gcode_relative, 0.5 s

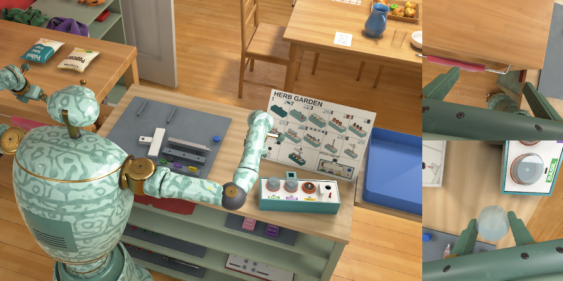R 400 -570 149, 1 2 -100, -86 -51 -2, 51. L 362 332 227, 44 -1 -90, 0 -100 1, 110. Base. Camera -713 -733 1391, 67 20 -72, 31 -95 2

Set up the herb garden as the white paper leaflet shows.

T1 G91 G1 X0.2 Y-18.3 Z-7.2 A-0.1 B0.0 C-0.5 S41.2
